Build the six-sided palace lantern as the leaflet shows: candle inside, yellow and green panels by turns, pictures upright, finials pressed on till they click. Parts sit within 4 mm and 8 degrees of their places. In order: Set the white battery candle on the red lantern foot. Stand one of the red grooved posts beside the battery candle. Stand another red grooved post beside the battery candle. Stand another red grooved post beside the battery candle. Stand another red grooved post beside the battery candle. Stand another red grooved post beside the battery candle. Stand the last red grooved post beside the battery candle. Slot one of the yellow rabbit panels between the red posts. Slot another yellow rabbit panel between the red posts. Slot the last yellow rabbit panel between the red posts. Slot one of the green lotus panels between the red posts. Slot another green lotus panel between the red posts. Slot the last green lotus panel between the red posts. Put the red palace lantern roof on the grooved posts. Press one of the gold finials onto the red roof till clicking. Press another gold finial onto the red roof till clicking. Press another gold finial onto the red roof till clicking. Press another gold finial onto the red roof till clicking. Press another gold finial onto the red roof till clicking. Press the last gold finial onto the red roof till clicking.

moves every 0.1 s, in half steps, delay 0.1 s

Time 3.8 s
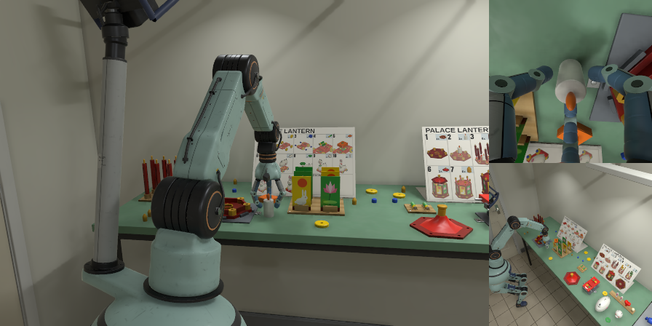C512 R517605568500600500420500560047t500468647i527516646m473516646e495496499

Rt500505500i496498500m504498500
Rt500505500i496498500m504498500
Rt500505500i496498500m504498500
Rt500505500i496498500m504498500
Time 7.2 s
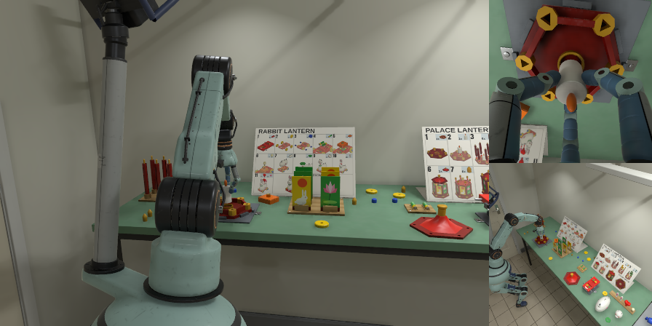C512 R480595581500600500420500560030t500478646i520512646m480512646e479496503

R498508499
R500508500m520490490
R500510500
R500510500
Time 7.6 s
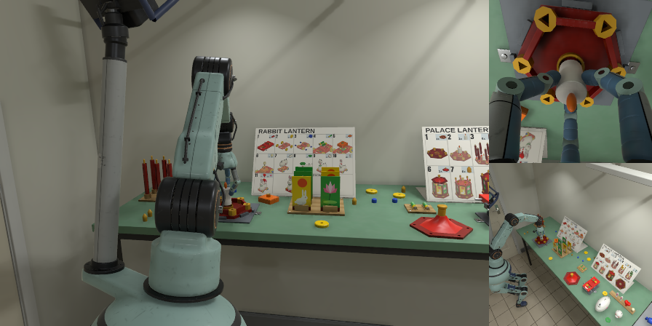C512 R479597581500600500420500560030t500478646i520512646m480512646e479496504

R500508500
R500508500
R500510500
R500510500
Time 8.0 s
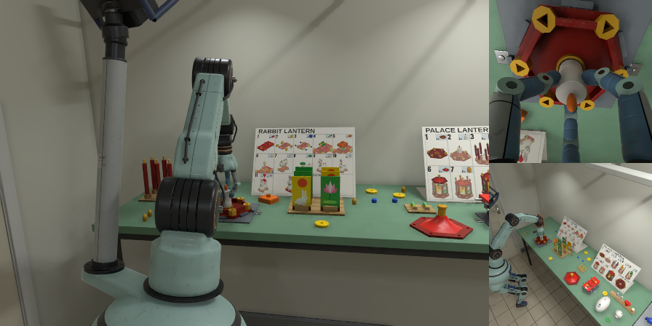C512 R479599581500600500420500560030t500478646i520512646m480512646e479497504

R500508500
R500508500
R500506500
hold
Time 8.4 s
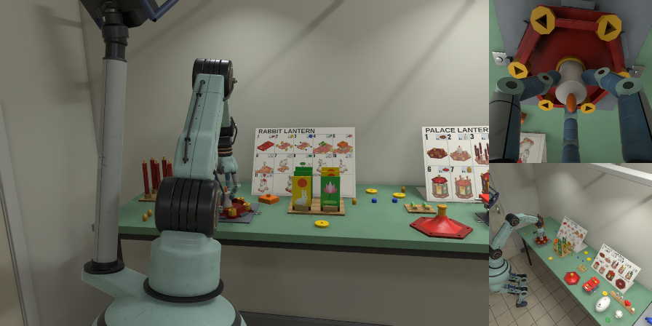C512 R479600581500600500420500560030t500478646i520512646m480512646e479498505

hold
R500500500
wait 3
R500502500t500512495i485491492m516491492
R500504500t500504499i494496498m506496498
Rt500499500i501500500m499500500
Rt500497500i502502500m498502500
Rt500496500i504502500m496503500
Rt500494500i505503500m495503500
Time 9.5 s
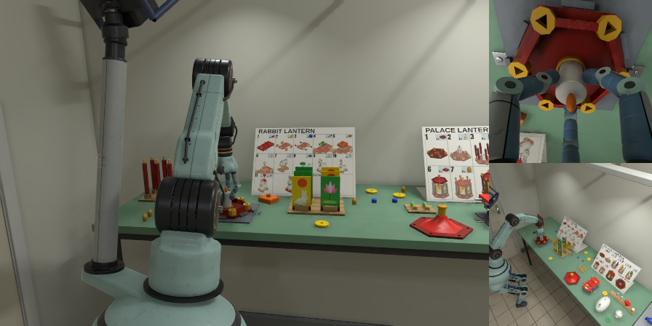C512 R480601581500600500420500560035t500476646i522513646m478513646e479498505

R500490500t500495500
R500474500m498500500
R499448502
R499426502
